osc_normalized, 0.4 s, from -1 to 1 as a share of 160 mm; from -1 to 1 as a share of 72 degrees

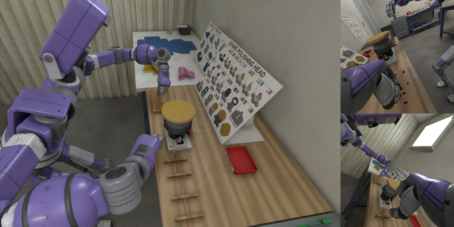R 383 -321 222, 21 43 -88, 37 80 48, 38, tips 15 20 124, 21 73 125, 4 73 125, -12 74 122. L 486 226 60, -20 -3 -98, -14 99 -1, 0, tips 18 -38 106, 19 -52 108, 6 -44 64, -10 -42 57. Base. Camera 369 -699 703, 15 75 -65, 98 -17 3

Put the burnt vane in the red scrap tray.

[0.000, 0.000, 0.000, 0.000, 0.000, 0.000, 0.22, 0.000, 0.000, 0.000, 0.000, 0.000, 0.000, 0.000, 0.000, 0.000, 0.000, 0.000, 0.000, -0.001, 0.002, 0.325, 0.000, 0.000, 0.000, 0.99, 0.000, 0.000, 0.000, 0.000, 0.000, 0.000, 0.000, 0.000, 0.000, 0.000, 0.000, 0.000, 0.000, 0.000, 0.000]
